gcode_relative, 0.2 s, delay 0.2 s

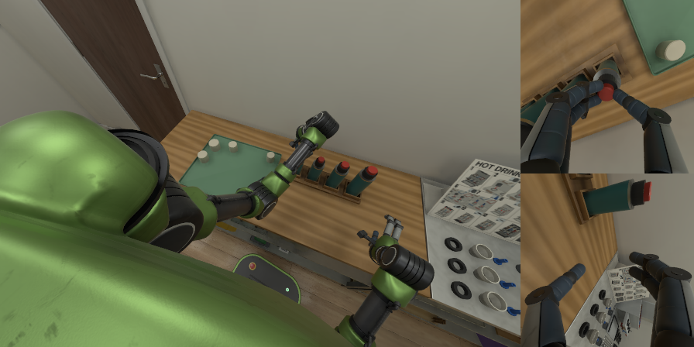R 461 -258 192, 89 -8 -46, 45 -5 89, 62, tips 0 -40 146, 12 39 147, -12 39 147. L 634 133 175, -1 -3 -100, 46 88 -3, 13, tips 0 16 145, 12 -14 146, -12 -15 146. Base. Head 31 58. Camera 91 34 821, 46 27 -84, 51 -86 0

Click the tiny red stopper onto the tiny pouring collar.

T1 G91 G1 X0.0 Y0.0 Z0.0 A0.0 B0.0 C0.0 S62.5
T2 G91 G1 X0.1 Y-0.1 Z-1.0 A0.0 B0.0 C0.0 S0.0
T2 M100 (thumb) 0.0 -1.6 -1.6
T2 M100 (middle) 0.0 1.0 -0.6
